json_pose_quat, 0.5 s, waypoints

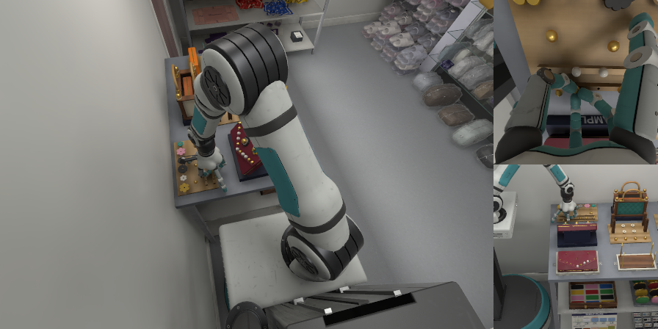R 460 226 22, 0 0 -100, 63 -78 0, 7, tips 0 -11 133, 103 -33 137, 7 9 134, -7 10 133, -102 -33 138. Base. Head -12 60. Camera 8 175 824, 49 -10 -87, -21 -98 0
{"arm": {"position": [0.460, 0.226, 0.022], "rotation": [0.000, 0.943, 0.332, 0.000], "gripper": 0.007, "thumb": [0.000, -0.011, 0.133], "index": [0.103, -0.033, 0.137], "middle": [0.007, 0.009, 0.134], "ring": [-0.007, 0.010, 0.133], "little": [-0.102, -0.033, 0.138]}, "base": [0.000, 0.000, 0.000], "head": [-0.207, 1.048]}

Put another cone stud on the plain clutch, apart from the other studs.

{"arm": {"position": [0.450, 0.177, 0.122], "gripper": 0.000, "thumb": [0.000, -0.008, 0.131], "index": [0.102, -0.033, 0.138], "middle": [0.004, 0.006, 0.131], "ring": [-0.005, 0.007, 0.131], "little": [-0.101, -0.033, 0.138]}}
